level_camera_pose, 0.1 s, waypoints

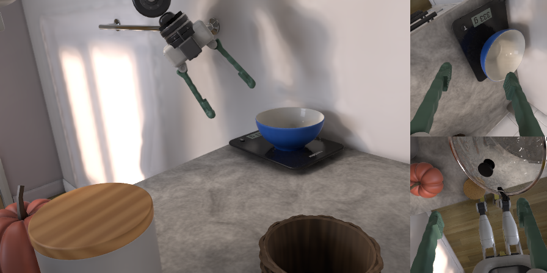R -455 66 372, 0 100 0, -84 0 -55, 124. L 34 211 783, 55 84 3, 84 -55 5, 90. Camera 359, -3 36 93, 100 8 0
R386516343500600500416500445124 L509553446555584503584445505090

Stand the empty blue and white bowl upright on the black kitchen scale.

L502545444555584503584445505090
